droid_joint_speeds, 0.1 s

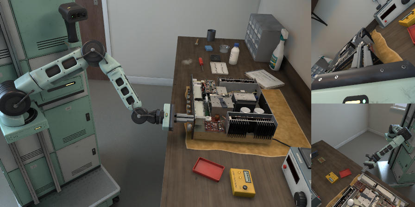R joints -83 66 -45 97 13 -56 -116, 699 458 923, 69 72 0, 63 -60 -50, 5. Torso joints 594. Camera 1265 -207 1603, -63 52 -57, 63 78 2

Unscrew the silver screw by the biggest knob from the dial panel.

[0.00, 0.00, 0.00, 0.00, 0.00, 0.00, 0.00, 0.85, 0.000]
